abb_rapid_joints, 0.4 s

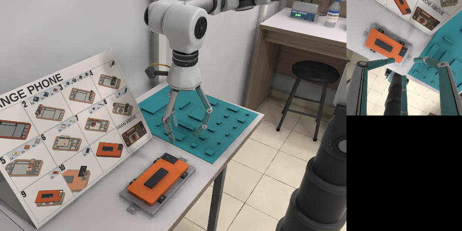R joints 75 12 -89 99 -105 90 0, 377 107 124, 0 1 -100, -5 -100 -1, 63, tips 0 -39 199, 33 19 199, -33 19 199. Torso joints 434. Base. Camera 50 680 626, 43 -70 -56, -84 -54 3
MoveAbsJ [74.9,11.8,-88.7,99.2,-105.5,90.4,0.1], vmax, fine, tool0;
g_MoveTo 63.1;
Set_thumb [0.0,-38.6,199.2];
Set_index [32.7,19.0,199.2];
Set_middle [-32.5,18.7,199.5];
Set_torso [433.8];
Set_base [0.0,0.0,0.0];

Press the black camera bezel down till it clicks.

MoveAbsJ [76.4,12.7,-87.4,102.1,-103.4,92.4,1.8], vmax, fine, tool0;
g_MoveTo 69.6;
Set_thumb [0.0,-41.3,199.2];
Set_index [35.7,20.9,199.2];
Set_middle [-35.7,20.5,199.5];
Set_base [0.0,-0.1,0.0];
